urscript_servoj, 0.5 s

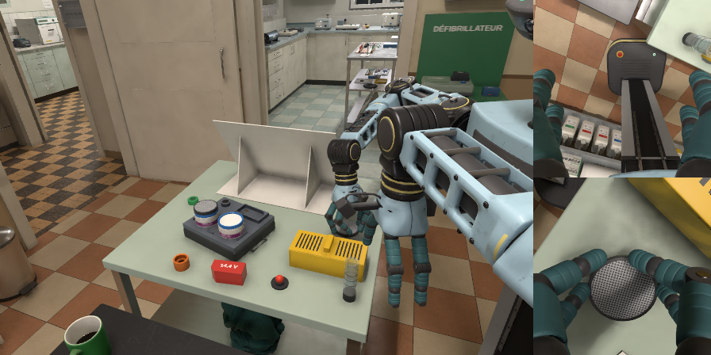R joints 73 92 -94 137 88 -69 25, 293 -265 39, -8 24 -97, 95 30 0, 17, tips 19 -20 128, 19 13 126, -19 40 131, -19 -39 131. L joints 112 44 -86 126 -66 96 -6, 332 107 248, 0 0 -100, 0 -100 0, 112, tips 19 66 131, 19 -66 131, -19 -66 131, -19 66 131. Torso joints 707. Base. Camera 519 512 632, 0 -88 -47, -100 3 -5
servoj([1.2679, 1.6072, -1.6356, 2.3899, 1.5401, -1.1965, 0.4372]) # right
rq_move(216) # right
set_thumb([0.019, -0.020, 0.128]) # right
set_index([0.019, 0.013, 0.126]) # right
set_middle([-0.019, 0.040, 0.131]) # right
set_ring([-0.019, -0.039, 0.131]) # right
servoj([1.9521, 0.7620, -1.5080, 2.1966, -1.1542, 1.6683, -0.1064]) # left
rq_move(0) # left
set_thumb([0.019, 0.066, 0.131]) # left
set_index([0.019, -0.066, 0.131]) # left
set_middle([-0.019, -0.066, 0.131]) # left
set_ring([-0.019, 0.066, 0.131]) # left
set_torso([0.707])
set_base([0.000, 0.000, 0.0000])

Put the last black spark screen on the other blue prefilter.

servoj([1.4474, 1.3554, -1.4886, 2.0959, 1.7403, -1.4103, 0.5726]) # right
rq_move(123) # right
set_thumb([0.019, -0.037, 0.131]) # right
set_index([0.019, 0.037, 0.131]) # right
set_middle([-0.019, 0.035, 0.131]) # right
set_ring([-0.019, -0.035, 0.131]) # right
servoj([1.9488, 0.7629, -1.5111, 2.1982, -1.1590, 1.6653, -0.1070]) # left
set_torso([0.708])
set_base([0.000, 0.000, -0.0002])
